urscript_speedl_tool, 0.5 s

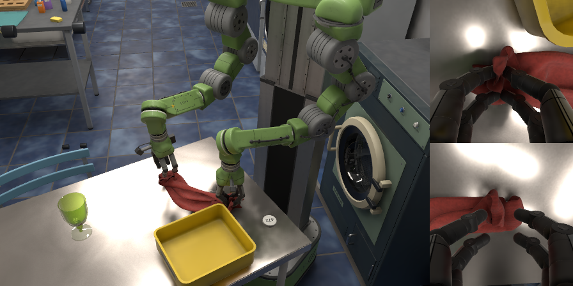R -178 947 1078, 7 99 8, -50 -4 87, 33, tips 19 -25 147, 18 24 147, -18 24 147, -18 -24 147. L 48 990 962, 0 100 0, -100 0 -5, 2, tips 19 7 146, 18 -11 147, -18 -8 148, -18 6 147. Base. Camera 1016, 0 61 79, 100 0 0

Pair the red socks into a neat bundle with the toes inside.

speedl(in_tool([-0.003, 0.007, 0.018, 0.08, 0.05, -0.01]), a=5) # right
rq_move(159) # right
set_thumb([0.000, 0.000, 0.000]) # right
set_index([0.000, -0.002, 0.000]) # right
set_middle([0.000, -0.002, 0.000]) # right
set_ring([0.000, 0.002, 0.000]) # right
speedl(in_tool([0.000, 0.000, 0.000, 0.00, 0.00, 0.00]), a=5) # left
rq_move(255) # left
set_thumb([0.000, 0.000, 0.000]) # left
set_index([0.000, 0.000, 0.000]) # left
set_middle([0.000, 0.000, 0.000]) # left
set_ring([0.000, 0.000, 0.000]) # left
set_base([0.000, 0.000, 0.000])
